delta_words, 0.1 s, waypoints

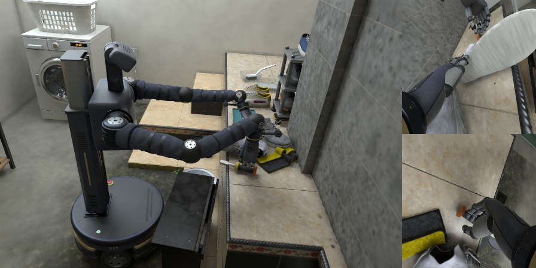R 290 825 1115, 19 82 54, -27 57 -77, 16, tips 15 31 124, 21 62 125, 4 62 125, -13 62 122, -27 65 109. L 303 852 1383, 8 98 -19, -42 20 89, 29, tips 55 -104 74, 27 -143 97, 4 -153 102, -18 -145 97, -40 -123 85. Base. Camera 1564, 3 53 85, 100 -6 0

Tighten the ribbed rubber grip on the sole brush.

R left 9 up 16 away 3 close 1t500500500i500500501m499499500r500500500l500500500 L right 0 tipaway 0 close 1t499500500i500502503m500499500r500501501l500500500 B500500500
